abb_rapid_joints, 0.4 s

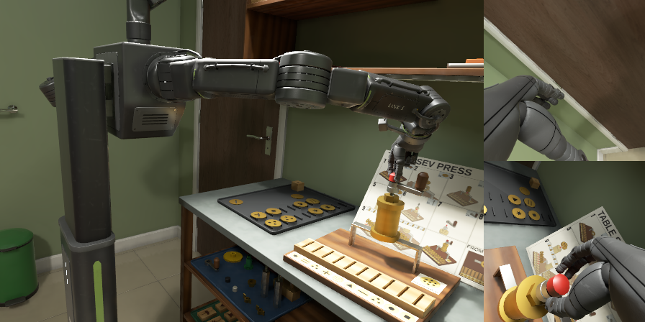R joints 100 77 -110 62 129 -63 -63, 506 -537 1096, -2 0 -100, 79 61 -2, 33, tips 13 17 105, 20 62 105, 5 62 105, -8 35 53, -18 33 48. L joints 116 130 -84 117 77 -64 10, 294 608 1241, 31 14 -94, -85 -40 -34, 81, tips 13 10 103, 18 -89 104, 3 -90 105, -11 -90 102, -24 -88 86. Torso joints 842. Base. Camera -287 -917 1304, 60 76 -24, 79 -60 6
T_ROB_R: MoveAbsJ [100.4,76.6,-110.2,62.3,129.1,-63.0,-62.7], vmax, fine, tool0;
T_ROB_R: g_MoveTo 32.8;
T_ROB_R: Set_thumb [12.6,16.5,104.7];
T_ROB_R: Set_index [19.8,61.5,105.3];
T_ROB_R: Set_middle [5.0,62.3,104.9];
T_ROB_R: Set_ring [-8.2,34.5,52.6];
T_ROB_R: Set_little [-18.4,33.3,47.8];
T_ROB_L: MoveAbsJ [115.8,129.5,-84.3,117.0,76.6,-64.1,10.2], vmax, fine, tool0;
T_ROB_L: g_MoveTo 80.6;
T_ROB_L: Set_thumb [12.6,10.4,103.3];
T_ROB_L: Set_index [17.7,-89.1,104.2];
T_ROB_L: Set_middle [3.3,-89.5,105.2];
T_ROB_L: Set_ring [-10.5,-90.1,102.1];
T_ROB_L: Set_little [-23.7,-87.9,85.7];
Set_torso [842.3];
Set_base [0.0,0.0,0.0];

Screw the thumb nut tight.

T_ROB_R: MoveAbsJ [96.3,70.2,-107.9,49.6,137.0,-75.8,-84.0], vmax, fine, tool0;
T_ROB_R: g_MoveTo 33.2;
T_ROB_R: Set_thumb [12.8,16.6,104.7];
T_ROB_R: Set_index [20.2,61.4,105.1];
T_ROB_R: Set_middle [4.9,62.6,104.8];
T_ROB_R: Set_ring [-8.2,34.3,54.2];
T_ROB_R: Set_little [-17.9,33.0,49.5];
T_ROB_L: MoveAbsJ [115.8,129.7,-84.2,117.1,76.7,-64.2,10.1], vmax, fine, tool0;
Set_base [0.0,-0.2,0.0];
